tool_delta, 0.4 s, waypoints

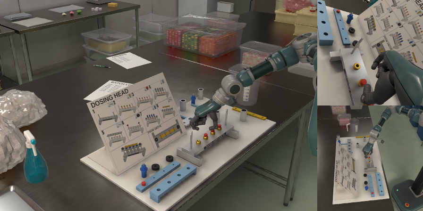R 178 758 1257, -2 100 -5, -100 -2 -4, 25, tips 17 19 107, 17 73 108, 7 44 69, -10 40 62, -22 40 55. Base. Camera 861, -1 45 89, 100 1 0

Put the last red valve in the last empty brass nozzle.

R560645505502498475499t500501500i500501500m500499505r500500504l501500504 B500500500
